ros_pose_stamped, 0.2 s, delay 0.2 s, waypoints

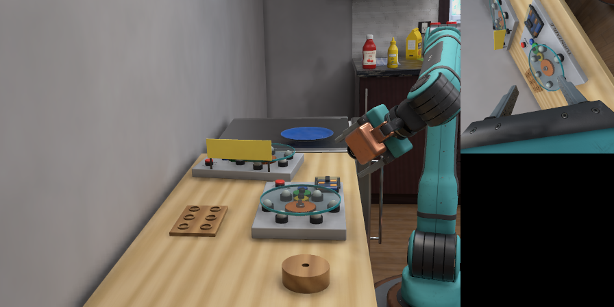R 259 361 1039, 73 -29 -62, -57 23 -79, 80. Camera 142 1534 1392, 31 -91 -28, -95 -31 -6
pose: {position: {x: 0.2591, y: 0.3613, z: 1.0386}, orientation: {x: -0.504, y: 0.745, z: -0.362, w: 0.244}}
gripper: {position: 0.0796}

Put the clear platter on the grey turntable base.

pose: {position: {x: 0.2587, y: 0.3602, z: 1.0379}, orientation: {x: -0.507, y: 0.749, z: -0.354, w: 0.239}}
